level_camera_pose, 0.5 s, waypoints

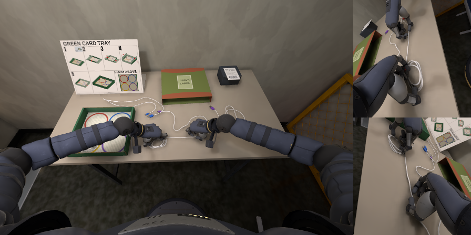R 93 666 355, -1 100 1, -85 -1 53, 3, tips 18 34 106, 18 61 108, 6 44 75, -10 40 66, -21 39 59. L -105 663 323, -3 100 -2, -90 -3 -43, 30, tips 17 -16 107, 16 -78 108, 7 -43 74, -10 -40 66, -21 -39 59. Base. Head 0 54. Camera 1462, 0 81 58, 100 0 0
R523666339499600501415499553003t500500500i500500500m500500500r500500500l500500500 L474666331497600498410497457030t500500500i500500500m500500500r500500500l500500500 B500500500 E500500

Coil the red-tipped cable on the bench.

R523667339500600500415500553004i500500501m500500499 L472667330498600496453496412031t501501500i499498502 B500500499
